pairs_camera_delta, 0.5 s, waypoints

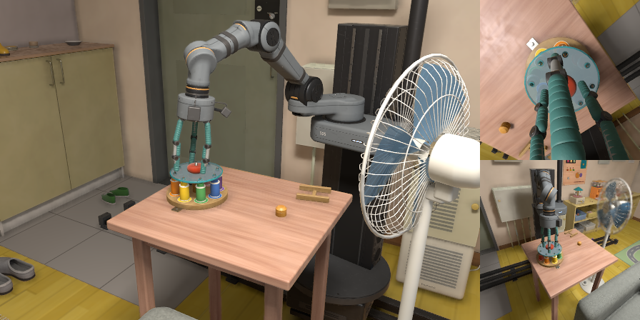R -140 15 1208, -12 95 29, -87 -24 42, 69. Base. Camera 550, 0 -93 -36

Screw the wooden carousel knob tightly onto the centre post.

position x=+45 y=-14 z=-26 rotation rx=+0.8 ry=+0.5 rz=-0.7 | base forward=+0 left=+0 turn_left=+0.0
